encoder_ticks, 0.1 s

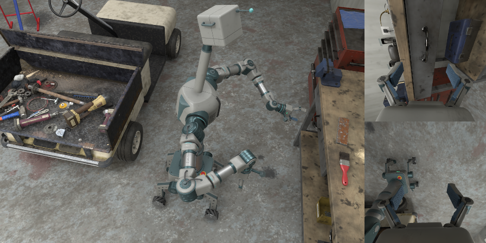R joints 127 86 -107 130 -80 99 -135, 340 -375 247, 0 0 -100, 0 -100 0, 96. L joints 81 53 -104 96 -16 -46 20, 693 302 130, 97 1 -25, -25 1 -97, 96. Torso joints 268. Base. Camera 232 -1211 1644, -16 63 -76, 97 25 0
3490,3026,832,3530,1141,3172,509,96,2970,2652,868,3142,1861,1529,2273,96,268,0,0,2048

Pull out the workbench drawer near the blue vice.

3490,3026,831,3530,1141,3172,509,96,2968,2643,870,3125,1861,1537,2275,96,268,0,0,2048
